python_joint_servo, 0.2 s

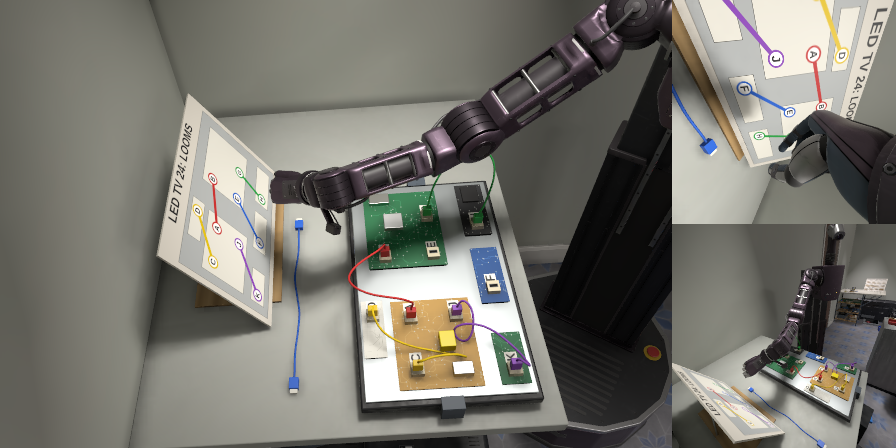R joints 41 32 20 38 136 67 -164, 425 -640 144, -59 -40 -70, 56 -83 0, 9, tips 13 24 104, 13 55 105, 5 36 63, -8 34 55, -18 33 50. Torso joints 802. Base. Camera 1019 -71 1040, -50 -38 -78, -55 83 -6
arm.servo_j([0.720, 0.561, 0.341, 0.665, 2.367, 1.161, -2.862])
arm.gripper.move(0.009)
arm.move_thumb(0.013, 0.024, 0.104)
arm.move_index(0.013, 0.055, 0.105)
arm.move_middle(0.005, 0.036, 0.063)
arm.move_ring(-0.008, 0.034, 0.055)
arm.move_little(-0.018, 0.033, 0.050)
torso.move(0.802)
base.move(0.000, 0.000, 0.000)

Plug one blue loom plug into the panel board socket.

arm.servo_j([0.713, 0.561, 0.341, 0.686, 2.375, 1.172, -2.873])
arm.move_little(-0.017, 0.033, 0.050)
torso.move(0.776)
